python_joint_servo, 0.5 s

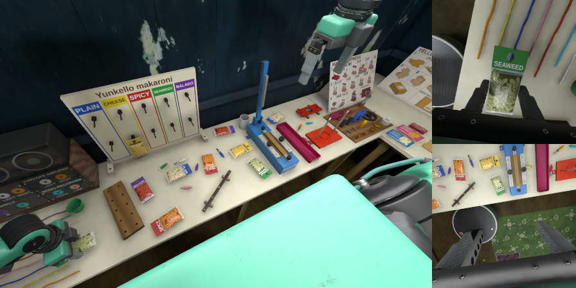R joints 14 111 7 119 119 -97 30, 394 -442 520, 0 0 -100, 1 -100 0, 110. L joints 57 68 -92 119 59 -67 -23, 430 348 64, 3 0 -100, 99 15 3, 50. Torso joints 700. Base. Camera 134 -21 746, 57 -28 -77, -43 -90 1
right.servo_j([0.238, 1.946, 0.127, 2.082, 2.078, -1.691, 0.515])
right.gripper.move(0.110)
left.servo_j([0.987, 1.182, -1.609, 2.070, 1.026, -1.173, -0.410])
left.gripper.move(0.050)
torso.move(0.700)
base.move(0.000, 0.000, 0.000)

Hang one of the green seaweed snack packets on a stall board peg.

right.servo_j([0.237, 1.946, 0.128, 2.082, 2.079, -1.691, 0.515])
left.servo_j([1.052, 1.085, -1.616, 2.191, 0.799, -1.233, -0.417])
